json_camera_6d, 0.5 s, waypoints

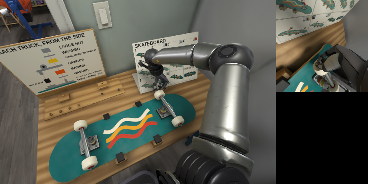R 106 -6 675, -19 89 41, 86 -5 52, 2, tips 12 28 103, 13 48 106, 6 37 55, -8 34 50. Base. Head -25 52. Camera 635, 0 -62 -79
{"arm": {"position": [0.106, -0.006, 0.675], "rotation": [-0.483, -0.444, 0.755, 0.855, -0.053, 0.516], "gripper": 0.002, "thumb": [0.012, 0.028, 0.103], "index": [0.013, 0.048, 0.106], "middle": [0.006, 0.037, 0.055], "ring": [-0.008, 0.034, 0.050]}, "base": [0.000, 0.000, 0.000], "head": [-0.435, 0.906]}

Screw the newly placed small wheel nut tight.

{"arm": {"position": [0.103, -0.005, 0.673], "rotation": [-0.214, -0.539, 0.815, 0.813, -0.561, -0.157], "gripper": 0.000, "thumb": [0.013, 0.037, 0.101], "index": [0.015, 0.037, 0.101], "middle": [0.006, 0.038, 0.052], "ring": [-0.008, 0.035, 0.048]}, "base": [0.000, 0.000, 0.000], "head": [-0.435, 0.906]}
